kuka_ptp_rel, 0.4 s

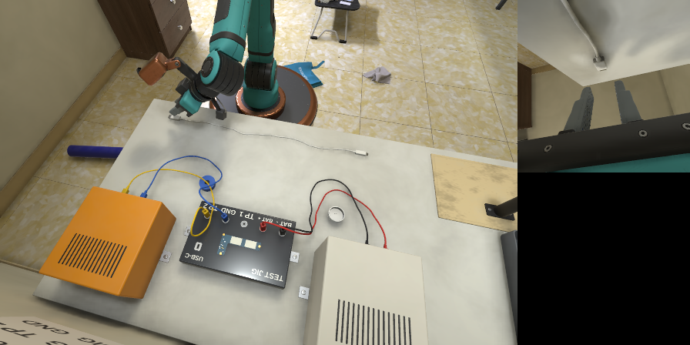R joints -3 -7 126 -51 73 114, 535 -141 57, 0 -74 -67, 100 0 0, 31. Camera 998 236 607, -48 -13 -87, -25 97 -1

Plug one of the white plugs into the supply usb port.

PTP_REL {A1 1.37, A2 1.29, A3 2.29, A4 -2.04, A5 -3.45, A6 2.31}
